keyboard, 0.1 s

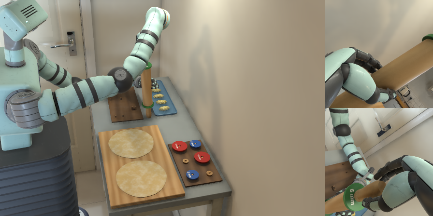R -56 628 1346, 7 100 6, -58 -1 81, 39, tips 13 14 105, 18 65 106, 4 65 105. L -41 800 1364, -11 -26 -96, -99 7 10, 39, tips 14 -13 105, 18 -64 105, 3 -64 106. Base. Camera 979, 2 56 83, 100 -3 0

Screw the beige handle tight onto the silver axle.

R> q4 x1 L> x15
